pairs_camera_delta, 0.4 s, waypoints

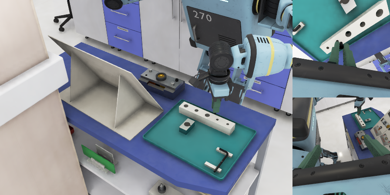R -1 -473 1355, 64 73 -22, -71 46 -54, 110. L 238 33 1134, 6 76 64, -5 -64 77, 11. Base. Camera 839, -6 -77 -63

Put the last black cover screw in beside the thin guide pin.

R: position x=-1 y=+0 z=+0 | L: position x=-64 y=-61 z=+36 rotation rx=-1.8 ry=-21.1 rz=-17.2 grip=-11
